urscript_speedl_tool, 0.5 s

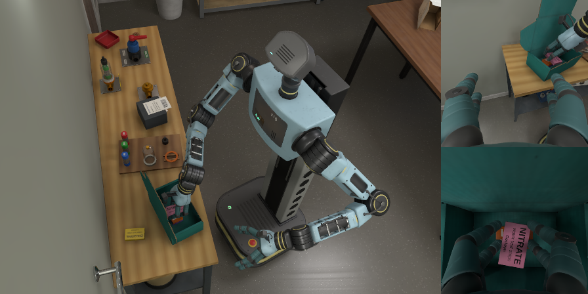R -124 1408 680, -38 90 -22, -50 0 87, 40, tips 19 -28 131, 19 28 131, -19 29 131, -19 -29 131. L 129 1308 495, -89 45 0, 0 0 100, 112, tips 19 66 131, 19 -66 131, -19 -66 131, -19 66 131. Base. Camera 1470, 4 82 57, 100 -5 0

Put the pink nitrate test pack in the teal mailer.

speedl(in_tool([-0.003, 0.000, 0.005, 0.00, 0.00, 0.00]), a=5) # right
rq_move(165) # right
set_thumb([0.000, 0.000, 0.000]) # right
set_index([0.000, 0.000, 0.000]) # right
set_middle([0.000, -0.002, 0.001]) # right
set_ring([0.000, 0.000, -0.002]) # right
speedl(in_tool([0.000, 0.000, 0.000, 0.00, 0.00, 0.00]), a=5) # left
rq_move(0) # left
set_thumb([0.000, 0.000, 0.000]) # left
set_index([0.000, 0.000, 0.000]) # left
set_middle([0.000, 0.000, 0.000]) # left
set_ring([0.000, 0.000, 0.000]) # left
set_base([0.000, 0.000, 0.000])
